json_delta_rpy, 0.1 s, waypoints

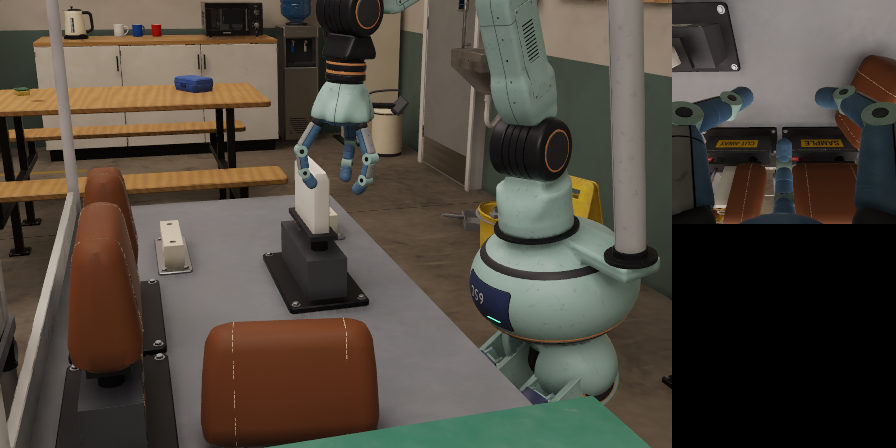R 411 146 279, 5 -1 -100, 58 81 2, 66, tips 0 -41 146, 35 21 146, -36 21 146. Base. Camera 797 1157 566, -33 -89 -31, -94 35 1

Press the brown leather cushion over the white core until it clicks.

{"arm": {"position": {"x": 0.2, "y": -0.4, "z": 0.2}, "rotation": {"roll": 0.0, "pitch": 0.0, "yaw": 0.3}, "thumb": {"thumb_x": 0.0, "thumb_y": -0.6, "thumb_z": -0.1}, "index": {"index_x": -0.2, "index_y": 0.0, "index_z": 0.1}, "middle": {"middle_x": -0.1, "middle_y": 0.0, "middle_z": -0.1}}, "base": {"forward": 9.6, "left": 47.2, "turn_left": 0.0}}
